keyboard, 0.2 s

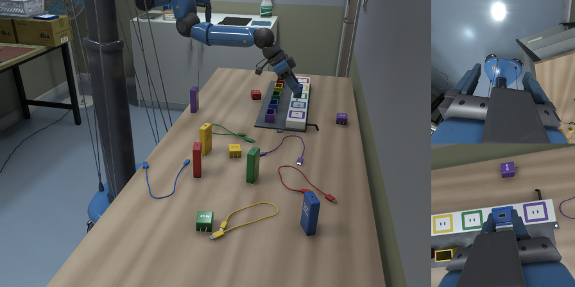R 305 523 1399, 58 80 -16, -21 -4 -98, 37. L -75 420 2139, 0 100 0, 72 0 -69, 94. Base. Camera 1478, 0 48 88, 100 0 0

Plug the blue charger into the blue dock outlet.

R> d4 f3 w2 i1 e1 l2 x10
